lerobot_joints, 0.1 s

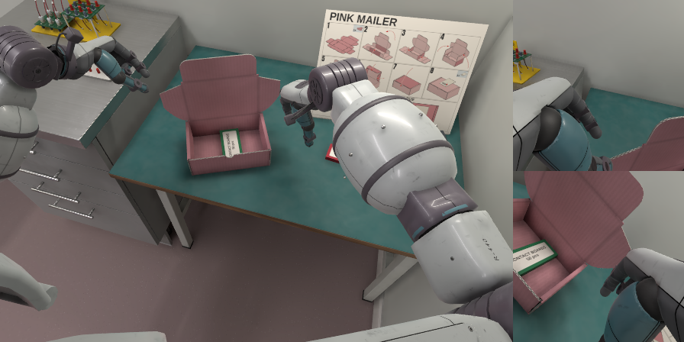R joints 49 61 -47 101 62 -51 -7, 687 -352 127, 9 -11 -99, 80 60 0, 59, tips 21 4 153, 21 112 155, 9 54 93. L joints 29 15 -21 122 14 -80 66, 661 33 227, 23 -58 -78, -93 -37 0, 17, tips 22 -32 153, 23 -84 155, 9 -54 93. Torso joints 548. Base. Camera 103 -372 740, 56 12 -82, 21 -98 0
{"right_j1.pos": 48.6, "right_j2.pos": 60.9, "right_j3.pos": -47.1, "right_j4.pos": 101.5, "right_j5.pos": 62.5, "right_j6.pos": -51.1, "right_j7.pos": -6.6, "right_grip.pos": 49, "right_thumb_x.pos": 21.2, "right_thumb_y.pos": 3.7, "right_thumb_z.pos": 153.3, "right_index_x.pos": 21.3, "right_index_y.pos": 111.8, "right_index_z.pos": 154.7, "right_middle_x.pos": 8.7, "right_middle_y.pos": 54.0, "right_middle_z.pos": 92.8, "left_j1.pos": 28.9, "left_j2.pos": 15.4, "left_j3.pos": -21.2, "left_j4.pos": 121.7, "left_j5.pos": 13.7, "left_j6.pos": -79.9, "left_j7.pos": 66.1, "left_grip.pos": 14, "left_thumb_x.pos": 21.6, "left_thumb_y.pos": -32.3, "left_thumb_z.pos": 153.0, "left_index_x.pos": 22.8, "left_index_y.pos": -84.1, "left_index_z.pos": 154.8, "left_middle_x.pos": 8.6, "left_middle_y.pos": -54.5, "left_middle_z.pos": 93.1, "t1.pos": 548.4, "forward.pos": 0.0, "left.pos": 0.0, "turn_left.pos": 0.0}

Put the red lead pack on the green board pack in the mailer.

{"right_j1.pos": 47.1, "right_j2.pos": 61.5, "right_j3.pos": -45.7, "right_j4.pos": 102.1, "right_j5.pos": 55.4, "right_j6.pos": -52.2, "right_j7.pos": 5.0, "right_grip.pos": 49, "right_thumb_x.pos": 21.3, "right_thumb_y.pos": 3.8, "right_thumb_z.pos": 153.3, "right_index_x.pos": 21.3, "right_index_y.pos": 111.7, "right_index_z.pos": 154.8, "right_middle_x.pos": 8.7, "right_middle_y.pos": 54.0, "right_middle_z.pos": 92.4, "left_j1.pos": 28.9, "left_j2.pos": 15.4, "left_j3.pos": -21.2, "left_j4.pos": 121.7, "left_j5.pos": 13.7, "left_j6.pos": -79.9, "left_j7.pos": 66.1, "left_grip.pos": 14, "left_thumb_x.pos": 21.4, "left_thumb_y.pos": -32.1, "left_thumb_z.pos": 153.0, "left_index_x.pos": 22.9, "left_index_y.pos": -83.9, "left_index_z.pos": 154.7, "left_middle_x.pos": 8.8, "left_middle_y.pos": -54.4, "left_middle_z.pos": 93.4, "t1.pos": 548.4, "forward.pos": -0.1, "left.pos": 0.0, "turn_left.pos": 0.0}
